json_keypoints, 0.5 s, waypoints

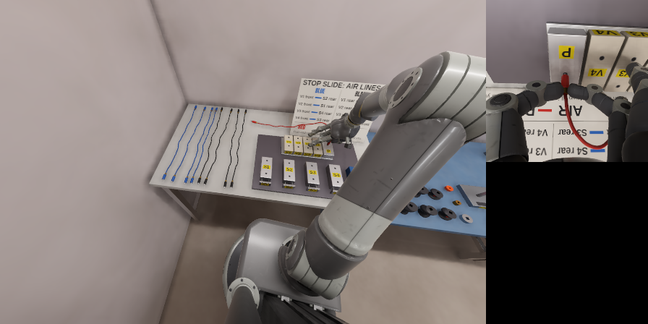R 638 -147 903, 24 5 -97, -8 100 3, 5, tips 0 -17 159, 30 95 176, 0 11 161, -30 95 176. Base. Head 13 57. Camera 8 172 1547, 53 12 -84, 22 -98 0
{"arm": {"points": [609.2, -153.7, 1018.8, 639.0, -159.6, 902.1, 636.9, -135.1, 902.9], "thumb": [0.0, -16.9, 158.8], "index": [30.3, 94.8, 176.4], "middle": [0.0, 11.0, 160.9], "ring": [-30.3, 94.9, 176.3]}, "base": [0.0, 0.0, 0.000], "head": [0.220, 0.997]}

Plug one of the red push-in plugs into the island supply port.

{"arm": {"points": [612.8, -150.1, 1010.1, 635.1, -155.8, 891.9, 633.5, -135.9, 892.3], "thumb": [0.0, 2.1, 146.7], "index": [30.3, 93.9, 176.4], "middle": [0.0, -18.0, 139.0], "ring": [-30.3, 93.9, 176.3]}}
